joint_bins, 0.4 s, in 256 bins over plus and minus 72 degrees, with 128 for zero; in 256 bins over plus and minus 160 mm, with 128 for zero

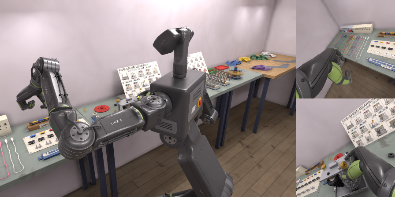R joints -24 22 16 135 25 -38 80, 424 -277 153, 70 63 -34, 67 -74 1, 27, tips 15 18 125, 15 76 126, 6 43 74, -10 40 66, -21 39 60. L joints 101 79 -67 104 75 -93 55, 458 433 376, 9 -15 -98, -86 -50 0, 23, tips 17 -20 107, 16 -73 108, 6 -44 74, -10 -40 66, -22 -39 60. Torso joints 446. Base. Camera -314 852 769, 46 -78 -42, -86 -50 -1

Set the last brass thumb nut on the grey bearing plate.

128 128 128 129 128 128 128 45 128 134 128 128 122 128 128 128 128 128 128 128 128 128 128 128 128 128 128 128 128 128 62 128 128 128 128 128 128 128 128 128 128 128 128 128 128 128 128 128 128 128
